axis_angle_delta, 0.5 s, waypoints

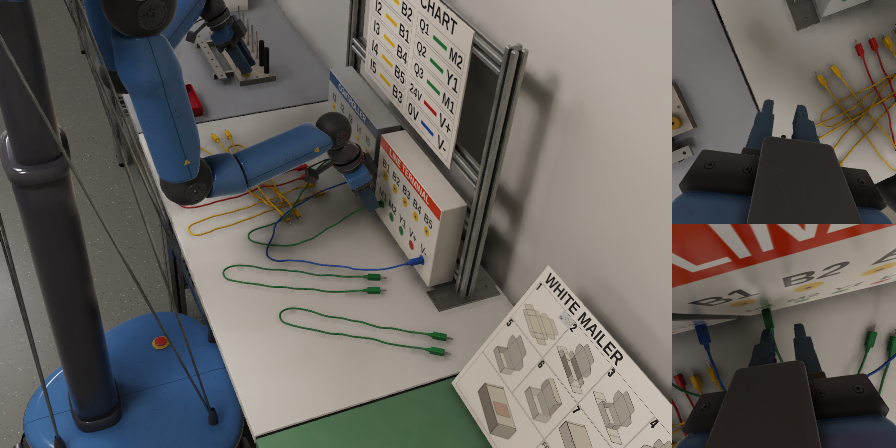R 540 -161 101, 43 -2 -90, -6 -100 0, 26. L 425 368 176, 43 -26 -87, -52 -85 0, 26. Base. Camera -98 -1372 1182, 32 69 -65, 92 -38 5

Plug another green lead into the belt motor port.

right position: -4.6 -11.4 -0.9; rotation: -0.02 0.02 -1.00 17.4
left position: 0.0 0.0 0.0
base: 0.0 0.0 0.0
